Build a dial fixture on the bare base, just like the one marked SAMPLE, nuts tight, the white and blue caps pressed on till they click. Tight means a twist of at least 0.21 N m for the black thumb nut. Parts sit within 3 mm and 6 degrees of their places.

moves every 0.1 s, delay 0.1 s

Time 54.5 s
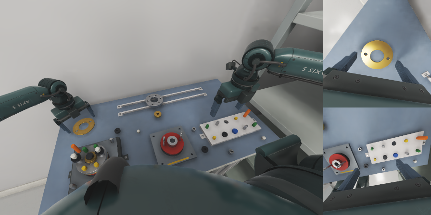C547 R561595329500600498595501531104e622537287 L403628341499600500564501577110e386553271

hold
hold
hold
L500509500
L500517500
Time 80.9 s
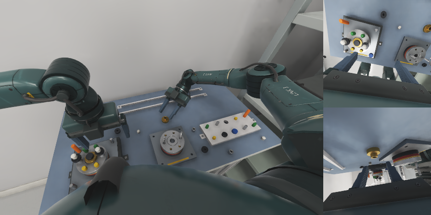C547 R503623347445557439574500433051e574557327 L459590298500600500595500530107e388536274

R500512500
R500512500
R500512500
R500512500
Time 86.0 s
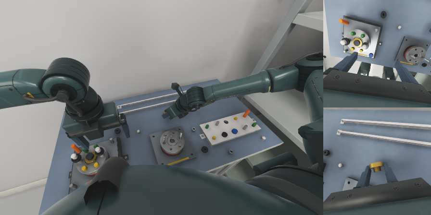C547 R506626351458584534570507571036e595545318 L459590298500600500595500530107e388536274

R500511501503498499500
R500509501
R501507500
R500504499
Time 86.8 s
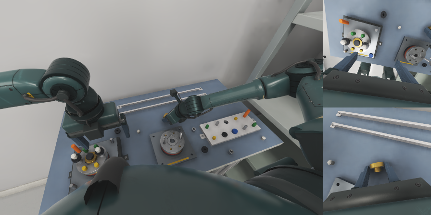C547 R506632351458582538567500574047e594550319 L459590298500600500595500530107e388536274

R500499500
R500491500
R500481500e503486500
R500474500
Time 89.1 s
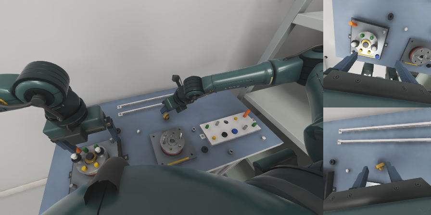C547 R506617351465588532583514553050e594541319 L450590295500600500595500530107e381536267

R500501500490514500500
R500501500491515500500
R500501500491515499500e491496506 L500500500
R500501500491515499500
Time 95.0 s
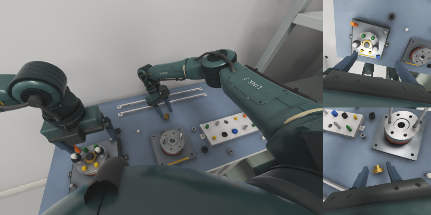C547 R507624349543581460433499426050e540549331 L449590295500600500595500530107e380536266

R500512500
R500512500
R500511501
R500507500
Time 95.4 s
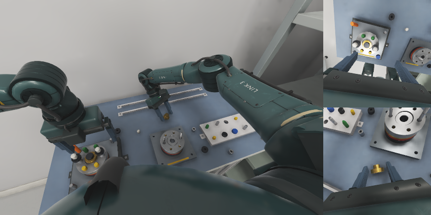C547 R507629349543581461433499426050e538552330 L449590295500600500595500530107e380536266

hold
hold
R500500500501500500460
R499500500500500500460
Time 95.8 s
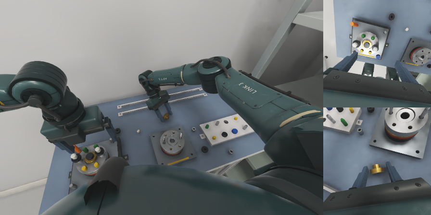C547 R507630349543581461433499426050e538553330 L449590295500600500595500530107e380536266

R500499500500500499460
R500500500500500500460
R500500500500500500500
hold
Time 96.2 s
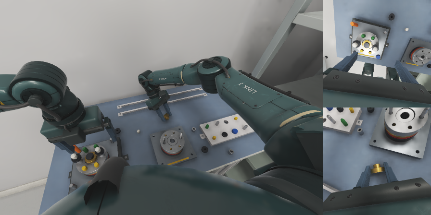C547 R507630349543582461433500426037e538553330 L449590295500600500595500530107e380536266

hold
hold
R500493500501499503500
R500487501502499507500
R500488501504498512500e528481507
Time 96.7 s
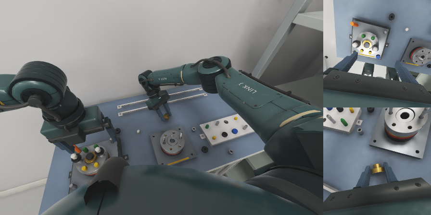C547 R507630349542582461433499425037e539552330 L449590295500600500595500530107e380536266

R499494501504497515500
R499498501505496517500
R499499501505497517500
R499499501506496517500
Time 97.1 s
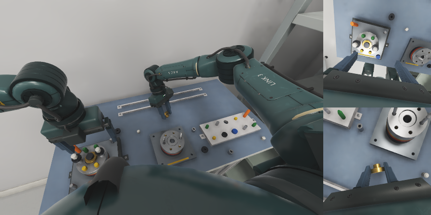C547 R507627350526591468437491423037e552546332 L449590295500600500595500530107e380536266

R499500501506496517500
R499501501506496518500
R499500501506496518500
R499500501507496517500
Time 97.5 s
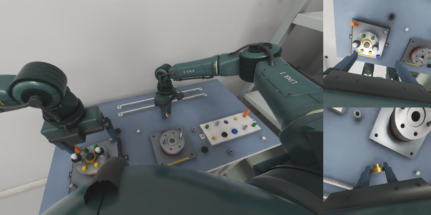C547 R506627350504597478445483418037e567545330 L449590295500600500595500530107e380536266

R499500501507496517500
R499500501507496517500
R499500502508496517500
R499500501508496516500
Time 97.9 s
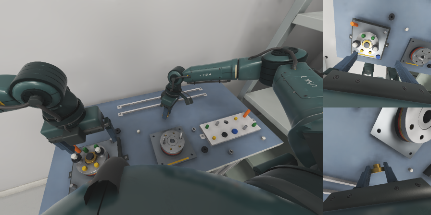C547 R506627350480597487455479413037e580546326 L449590295500600500595500530107e380536266

R499500501508496516500
R499499501509496515500
R499500501509497515500
R499500501509497515500
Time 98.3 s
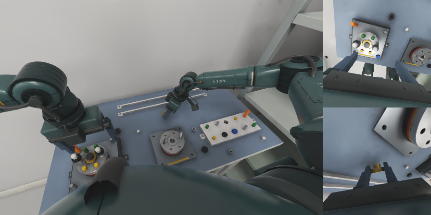C547 R505627351459591497465481408037e591549321 L449590295500600500595500530107e380536266

R500500501508497515500
R500500501509497514500
R499501500509497514500
R499501500509497514500
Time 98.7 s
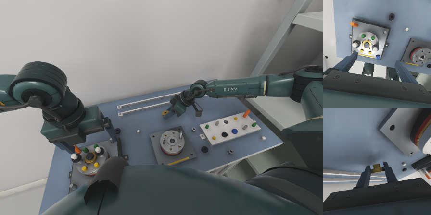C547 R505627351441580506472487405037e598553315 L449590295500600500595500530107e380536266

R500502501509497514500
R500504501509498514500
R501507501509498512500
R501508500507499508500
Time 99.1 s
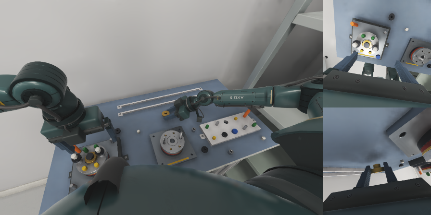C547 R505628351425565513478494403037e603558309 L449590295500600500595500530107e380536266

R501509500504499505500
R500508501502500503500
R500507500
R500504500
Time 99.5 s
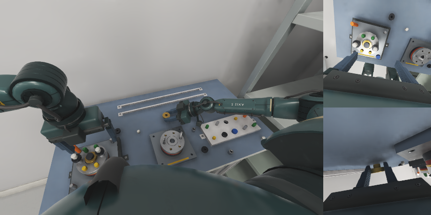C547 R505632352420557517479499402037e604565305 L449590295500600500595500530107e380536266

R499501500500500500514
hold
hold
R500501499
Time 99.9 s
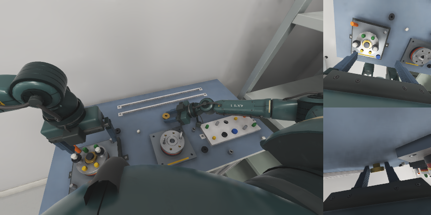C547 R505633352420557517479499402047e604566305 L449590295500600500595500530107e380536266

R500499499
R500491499
R500481500
R500475501
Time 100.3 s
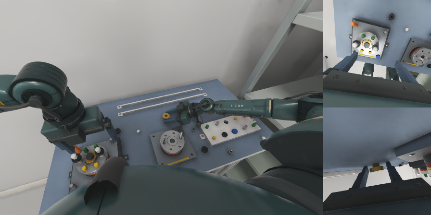C547 R505631351420557517479499402051e605565305 L449590295500600500595500530107e380536266

R501474500
R500477500
R500481500
R499487500
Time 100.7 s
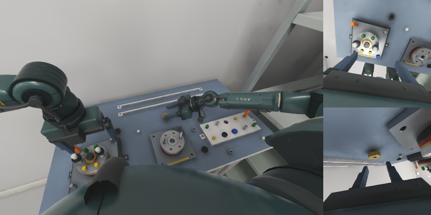C547 R505621352420557517479499402051e607559305 L449590295500600500595500530107e380536266

R500491500
Re500494502
hold
hold
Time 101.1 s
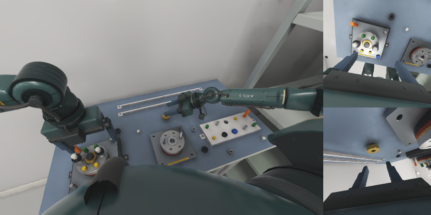C547 R505617352420557517479499402051e608556306 L449590295500600500595500530107e380536266

hold
hold
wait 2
R502491499502498497500
R504482498504496494500
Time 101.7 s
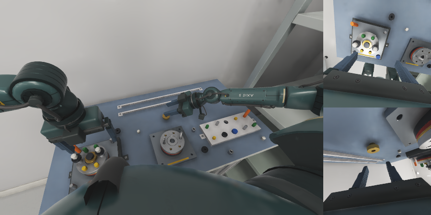C547 R505617352420558517479499402051e608555306 L449590295500600500595500530107e380536266

R506482497506493491500
R507488496507492490500
R508492496508492489500
R508493495508491489500
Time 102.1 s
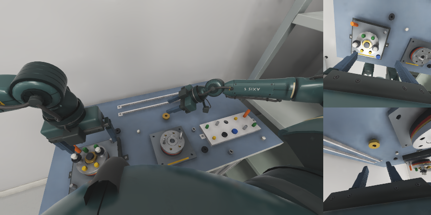C547 R507610350426566515489510401051e609550306 L449590295500600500595500530107e380536266

R509495495508490489500
R509496496507490489500
R508496496507490489500
R508496496506490489500
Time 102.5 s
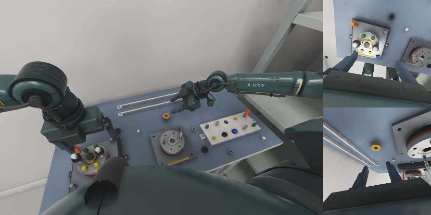C547 R511608348436576513506522403051e610547305 L449590295500600500595500530107e380536266

R508496495506489489500
R509496495506489489500
R509496495506489489500
R509495496505488489500
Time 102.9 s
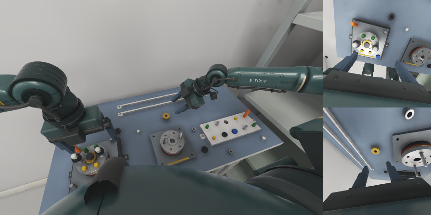C547 R515607346447584511525528407051e610545306 L449590295500600500595500530107e380536266

R509495496504487489500
R509495495504487489500
R509496495504487489500
R509495495504487489500
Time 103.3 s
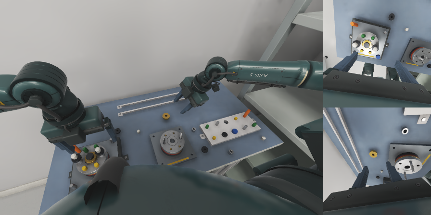C547 R519604344459591508546528416051e609543307 L449590295500600500595500530107e380536266

R509495495503487489500
R509495495502487489500
R510495495502486489500
R510495495502485489500
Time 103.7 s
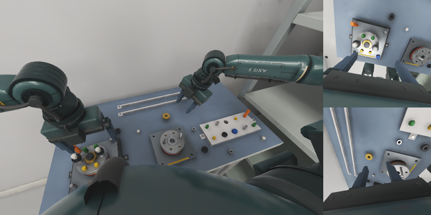C547 R523602342472596505565523428051e607541309 L449590295500600500595500530107e380536266

R510495495501485489500e494492507
R510495495500485489500
R510494495500485489500
R510494494500485489500
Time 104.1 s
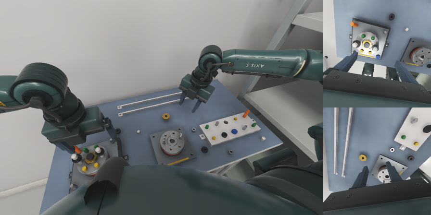C547 R527601340487599502582512444051e605539311 L449590295500600500595500530107e380536266

R509494495499486490500
R508495496499488491500
R505497498499493494500
R502499499499497498500
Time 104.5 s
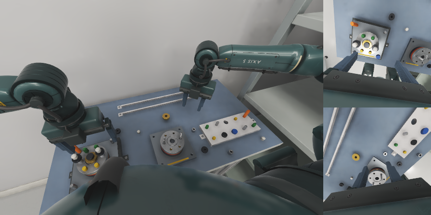C547 R531598338500600500592500461051e602537314 L449590295500600500595500530107e380536266

hold
hold
R492507504
R483515508
